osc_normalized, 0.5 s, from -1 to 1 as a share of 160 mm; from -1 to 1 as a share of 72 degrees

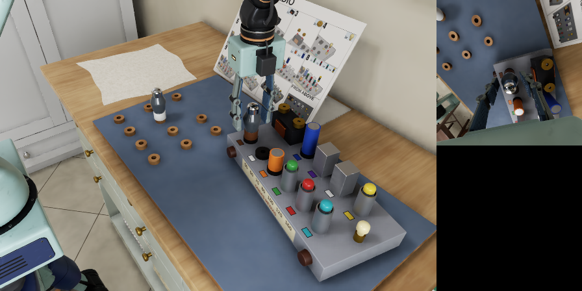R 547 -52 132, 0 -1 -100, 98 -21 0, 57. Base. Camera 117 -523 600, 44 61 -66, 81 -59 0

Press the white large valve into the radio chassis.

[0.002, -0.001, 0.087, 0.000, 0.000, 0.000, 0.17, 0.000, 0.000, 0.000]
